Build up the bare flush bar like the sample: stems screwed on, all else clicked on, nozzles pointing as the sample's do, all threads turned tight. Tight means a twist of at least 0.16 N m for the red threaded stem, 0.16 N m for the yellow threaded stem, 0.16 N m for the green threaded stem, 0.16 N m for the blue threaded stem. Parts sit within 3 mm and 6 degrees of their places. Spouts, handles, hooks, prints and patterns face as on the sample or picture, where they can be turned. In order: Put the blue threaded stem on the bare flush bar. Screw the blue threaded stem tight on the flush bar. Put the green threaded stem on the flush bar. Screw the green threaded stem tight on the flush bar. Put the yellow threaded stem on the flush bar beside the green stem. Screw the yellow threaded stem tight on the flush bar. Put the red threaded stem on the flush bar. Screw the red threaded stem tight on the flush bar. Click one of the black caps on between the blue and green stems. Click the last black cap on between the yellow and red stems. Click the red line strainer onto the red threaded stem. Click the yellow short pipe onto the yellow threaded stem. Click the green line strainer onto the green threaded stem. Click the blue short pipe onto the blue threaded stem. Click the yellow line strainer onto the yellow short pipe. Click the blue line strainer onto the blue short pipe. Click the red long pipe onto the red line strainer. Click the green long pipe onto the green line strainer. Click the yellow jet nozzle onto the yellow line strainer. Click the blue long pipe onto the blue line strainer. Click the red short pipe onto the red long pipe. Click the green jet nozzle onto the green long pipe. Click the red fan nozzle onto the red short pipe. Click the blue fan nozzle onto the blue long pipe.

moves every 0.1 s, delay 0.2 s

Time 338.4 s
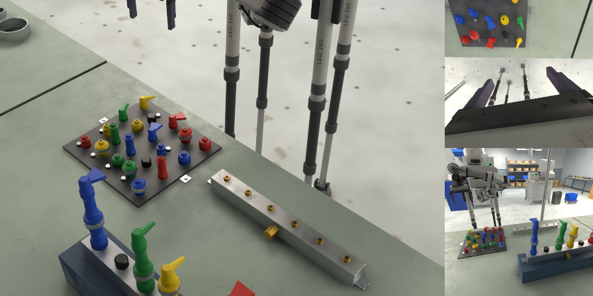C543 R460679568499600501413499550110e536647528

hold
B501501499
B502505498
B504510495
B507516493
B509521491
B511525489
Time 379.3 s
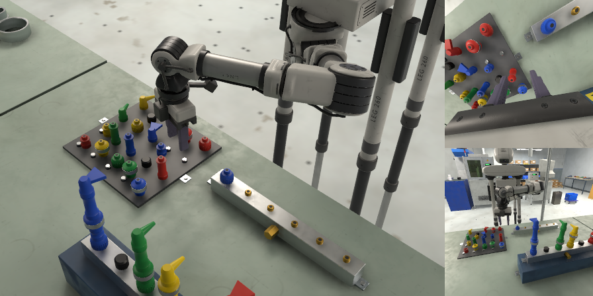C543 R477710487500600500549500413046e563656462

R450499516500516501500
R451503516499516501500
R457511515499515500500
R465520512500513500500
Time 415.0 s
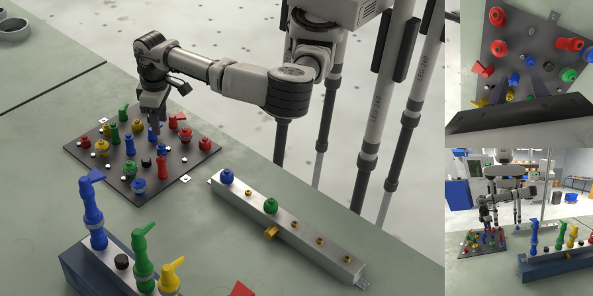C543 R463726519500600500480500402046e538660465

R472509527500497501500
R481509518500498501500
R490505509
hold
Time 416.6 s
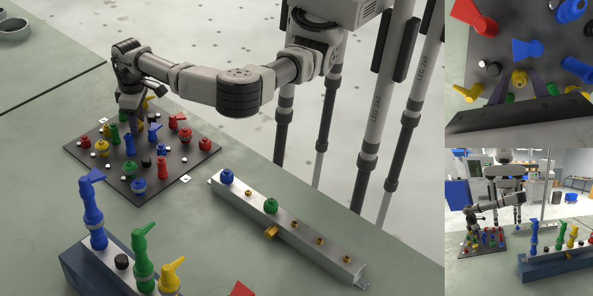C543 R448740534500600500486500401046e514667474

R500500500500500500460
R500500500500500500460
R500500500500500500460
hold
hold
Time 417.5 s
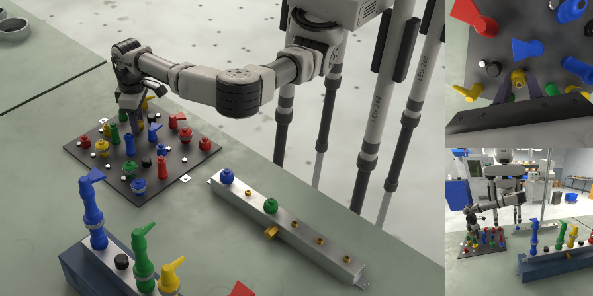C543 R448740534500600500486500401031e514667474

R512464490500487500500
R520466482500484500500
R527472475500483499500e534498482
R532479469500483499500e541505478
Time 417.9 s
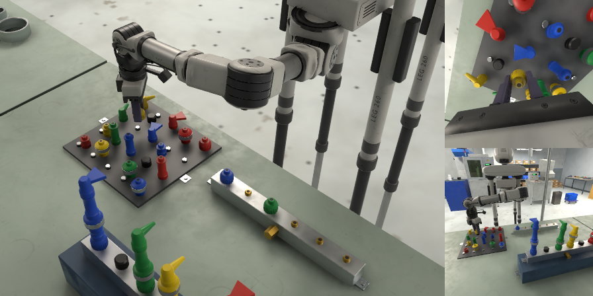C543 R451726531499600500500500400031e518661473

R536484465500482500500e549499480
R538488463500481500500
R540492463500481499500
R539495463500481499500
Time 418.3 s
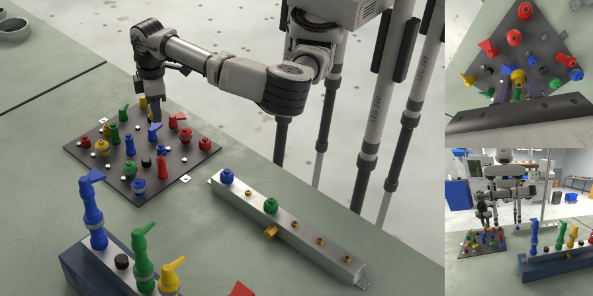C543 R466718517499600500526500404031e536659466

R539496463500481499500
R539497462500481500500
R540497462500481500500
R540497463500481499500
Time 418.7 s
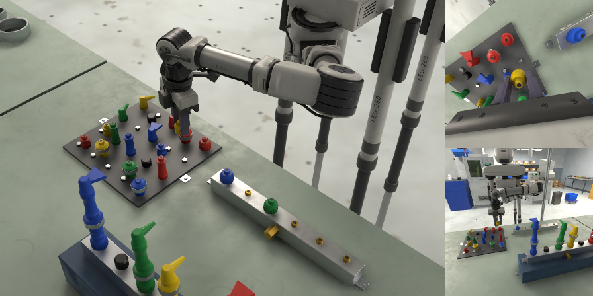C543 R483715501500600500553500415031e561657462

R539498463500482499500e552506507
R539498463500482500500
R539498463500481500500
R539497463500481499500
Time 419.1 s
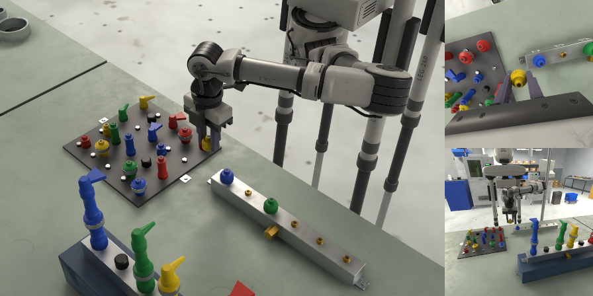C543 R500714485500600500574501433031e585658464

R539497463500481499500
R539498462499481500500
R540498462499481500500
R540498463500482499500
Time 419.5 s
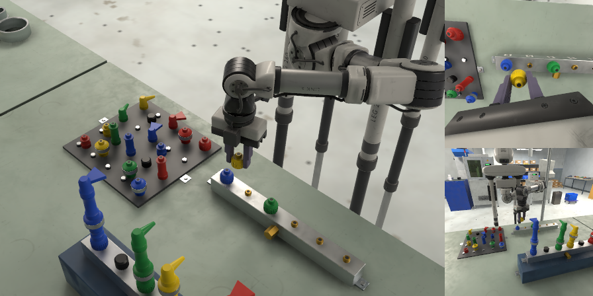C543 R517713469500600501590500457031e605660471

R539499463500482499500
R538500463499481500500
R537501465499482500500e519506514
R529504472500486500500
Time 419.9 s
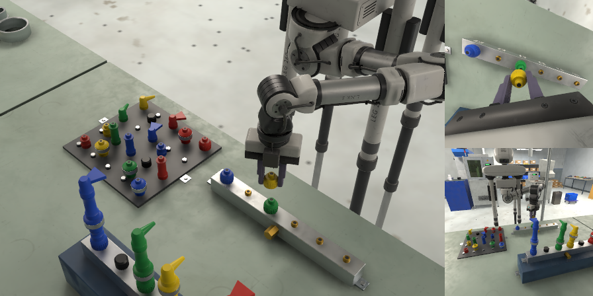C543 R534713453500600500599500483031e618661479

R520506481500490499500
R510504490
hold
hold
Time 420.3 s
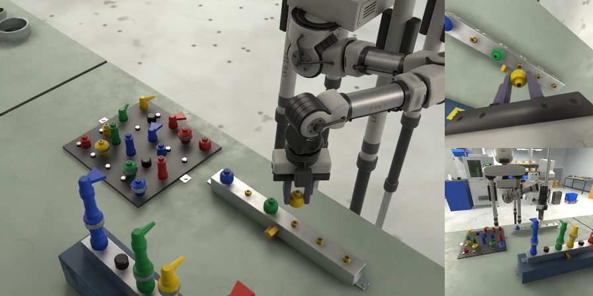C543 R545714442500600500600500502031e624663484

hold
R499509501
R499518501
R499526501
R499529500
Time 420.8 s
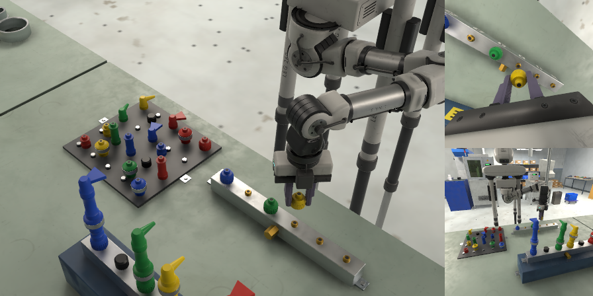C543 R545716442500600500600500502031e624663484

R500525500
R500518500
R500512501
R500508500
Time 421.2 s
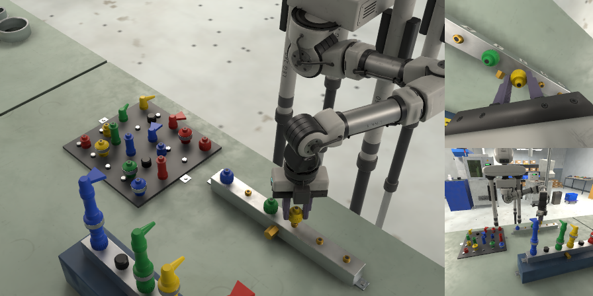C543 R545727442500600500600500502031e625668483

R500505500
R500505500500503500500
R500503501500522500500
R500503501501543500500
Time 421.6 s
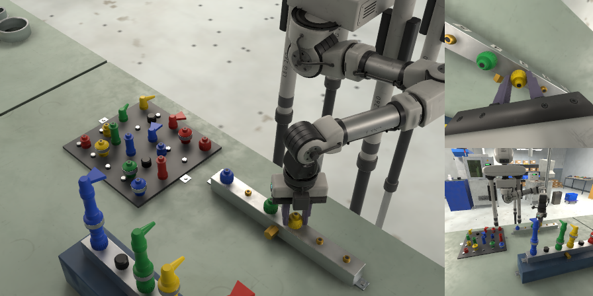C543 R545731442500600500600500502031e625670482

R500503501501554500500
R499503501501556500500
R499503501501556500500e500515497
R499503501501556500500
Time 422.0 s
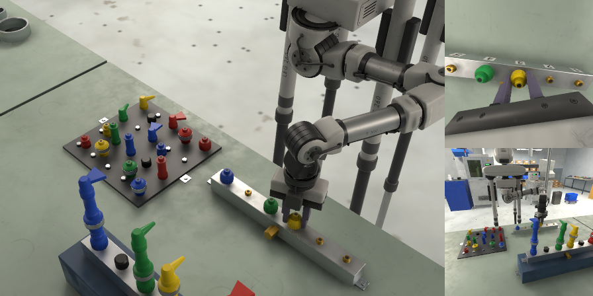C543 R545731442500600499588500452030e626673482

R499503501501556500500
R499503501502556499500
R498503501502556499500
R498503502502556500500
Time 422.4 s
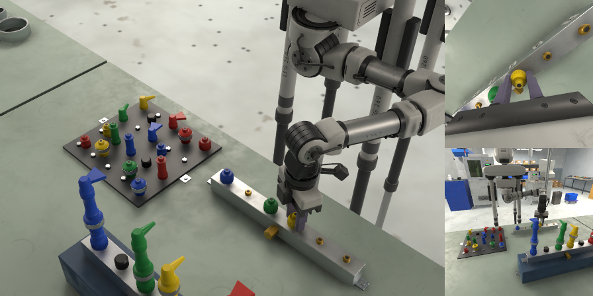C543 R546731442500600499526499403030e626677482

R498503502502556500500
R498503502502556499500
R498503502502556499500e498510497
R499503502502556499500
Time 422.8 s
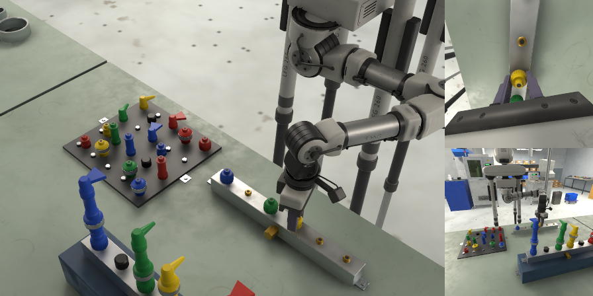C543 R546731441500600499447499415030e626680481

R499503503502556499500
R499503503502557499500
R499503503502557498500
R499503503502556498500
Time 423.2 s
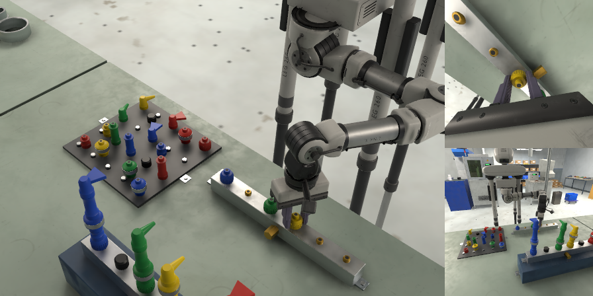C543 R545731441499600498402499480030e626684481

R499503503502556498500e496509496
R499503503501552499500
R500503502501533499500
R500503502501513499500
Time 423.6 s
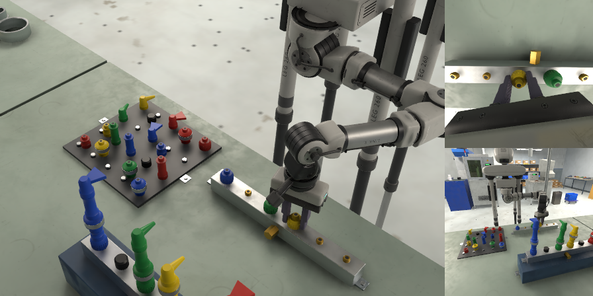C543 R545731441499600499419500558030e626686480

hold
hold
R500503502500501500516
hold
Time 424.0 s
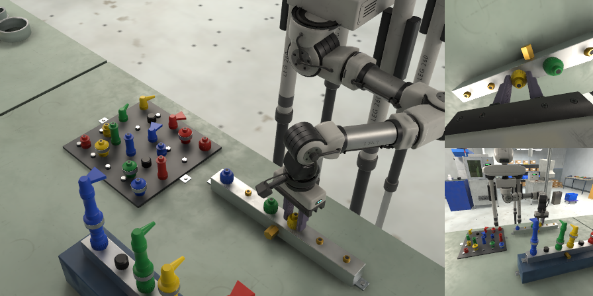C543 R545731441500600500439500579030e625687480

R500503502501500499500
hold
hold
hold
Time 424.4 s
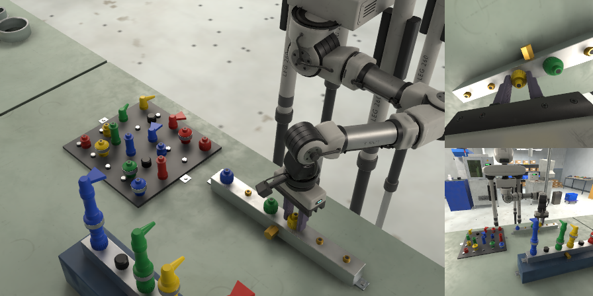C543 R545731442500600500440500580034e625687480

R500500500500496500500
R500500500499477500500
R500500500499457500500
R500499500499447500500
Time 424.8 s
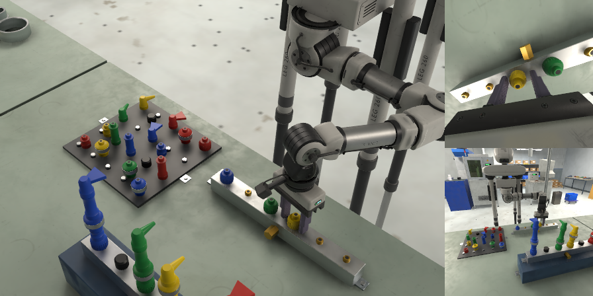C543 R545732442500600500439500579046e625687480

R500499500500445500500
R500500500500445501500
R500500500499445500500
R500500500499445500500
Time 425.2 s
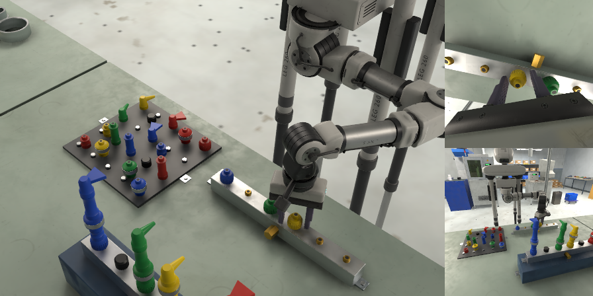C543 R545732442500600500402500518046e625685480

R500500500499445500500
R500500500499444500500
R500499500500444500500
R500499501500445501500
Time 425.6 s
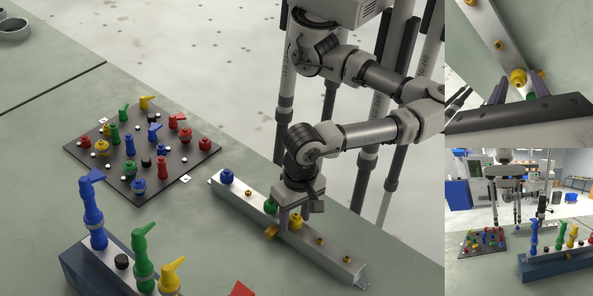C543 R545732442500600500419500441046e626682480

R500500500499445500500
R500500500499445500500
R500500500499445500500
R500500500499445500500
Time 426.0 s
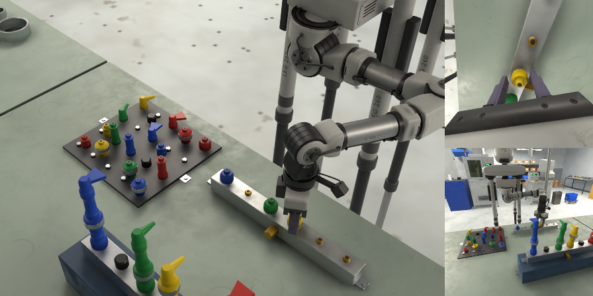C543 R545731442500600500489500401046e626679481

R500499500499444500500
R500500500500444500500e501494502
R500500500499445500500
R500500500499445500500
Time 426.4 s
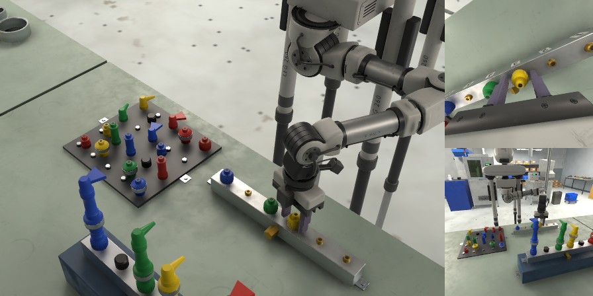C543 R545731442500600500565500424046e626674481

R500499500499445500500
R501499500499445501500
R501500500499445500500
R500500500500444500500
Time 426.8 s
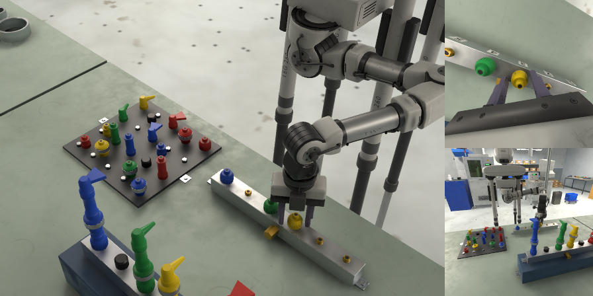C543 R545731442500600500599500486046e625671482

R499499500500444500500e498490501
R500499500499445500500
R501500500499445500500
R501500500499445500500
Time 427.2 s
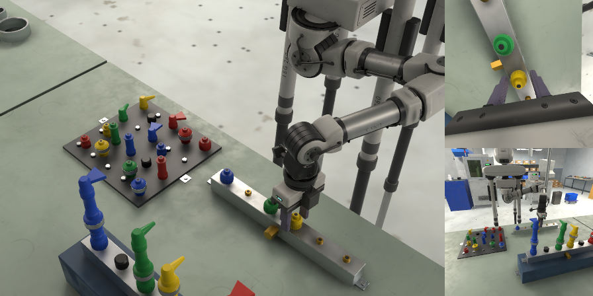C543 R545731442500600500571500571046e625665483

R500500500500448500500
R500500500500467500500
hold
hold
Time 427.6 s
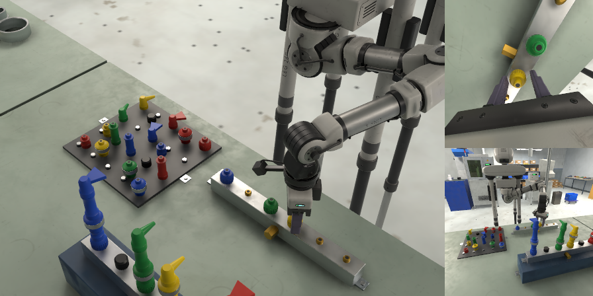C543 R545731442500600500499500600046e623659485

R500500500500500500460
R500500500500500500460
R500500500500500500460
hold
R500500500500500500461
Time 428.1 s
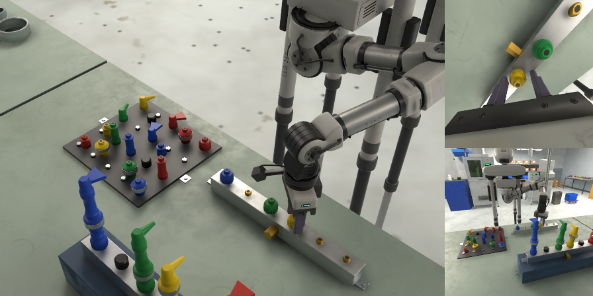C543 R545731442500600500488500599046e623658485

hold
hold
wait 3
R499500502501523500500
R499500502501546500500
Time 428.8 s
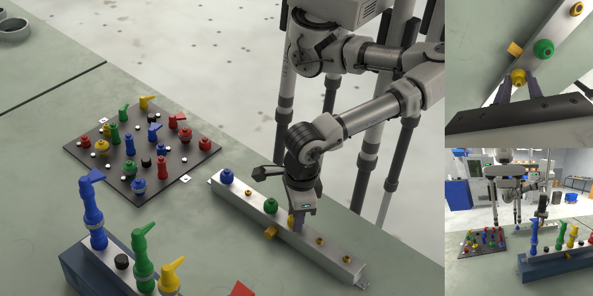C543 R545731442500600500488500599030e623658485

R499500502501556500500e505518497
R499500502501557500500
R499500502502557500500
R499500502502557499500
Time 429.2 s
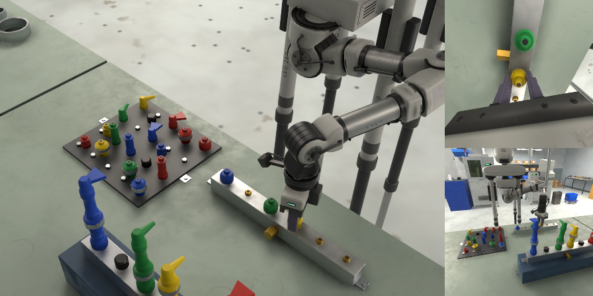C543 R545731442500600499549501587030e624663484

R499500502502557499500
R499500502502557499500
R499500502501556499500e502515497
R500500502501556499500
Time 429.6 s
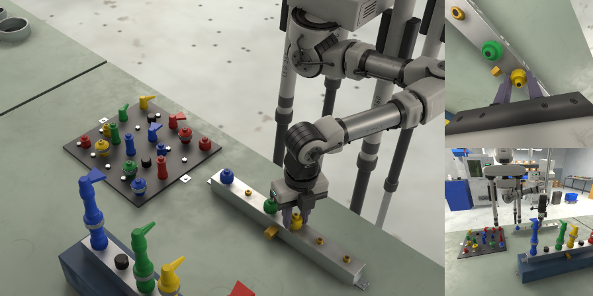C543 R545731441500600499597501523030e625668483

R500500502501557499500
R500500502501557499500
R500500502501557499500
R500500502501557499500
